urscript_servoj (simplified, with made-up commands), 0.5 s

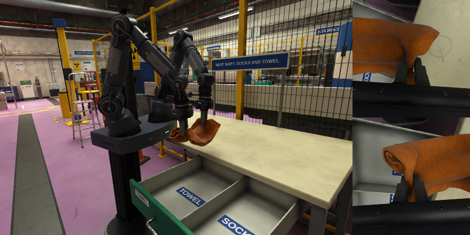R joints -41 32 -22 115 -3 40 24, 380 -58 977, 0 11 -99, 0 99 11, 11. L joints -27 25 -17 119 -10 40 19, 379 133 976, 0 -11 -99, 0 99 -11, 11. Torso joints 567. Base. Camera 839 -737 1249, -58 78 -24, 81 58 -5
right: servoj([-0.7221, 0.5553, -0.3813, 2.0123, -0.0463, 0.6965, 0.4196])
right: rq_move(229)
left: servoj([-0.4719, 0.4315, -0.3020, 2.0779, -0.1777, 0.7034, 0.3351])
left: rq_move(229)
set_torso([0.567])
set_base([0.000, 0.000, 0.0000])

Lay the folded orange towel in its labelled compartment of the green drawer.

right: servoj([-0.7257, 0.5559, -0.3847, 2.0124, -0.0475, 0.6963, 0.4268])
right: rq_move(241)
left: servoj([-0.4705, 0.4313, -0.3006, 2.0775, -0.1782, 0.7041, 0.3300])
left: rq_move(240)
set_base([0.025, -0.032, -0.1964])
